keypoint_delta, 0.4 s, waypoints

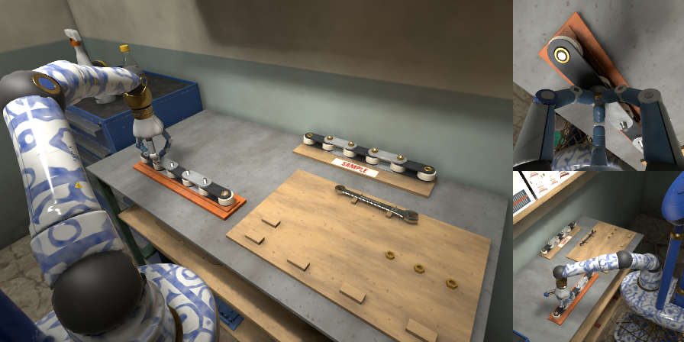R -353 483 789, 1 100 1, 96 0 -29, 12, tips 0 -14 132, 13 6 133, -11 8 133. Base. Camera 542, -4 58 82, 100 7 0

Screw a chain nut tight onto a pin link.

R500500500492501495508501506t500497500i504502500m498503500 B500500500
